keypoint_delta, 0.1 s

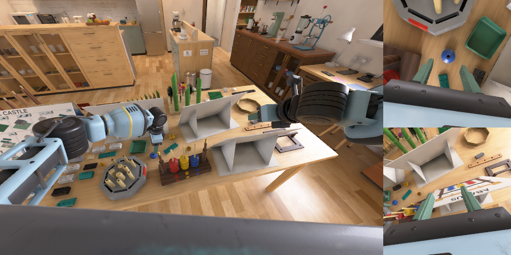R 252 309 360, -6 74 67, 100 0 9, 60. L -208 580 422, -25 96 -10, -39 0 92, 60. Base. Head 3 45. Camera 671, 0 71 70, 100 0 0

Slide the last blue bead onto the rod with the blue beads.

R500500500 L497510500 B500500500 E500499
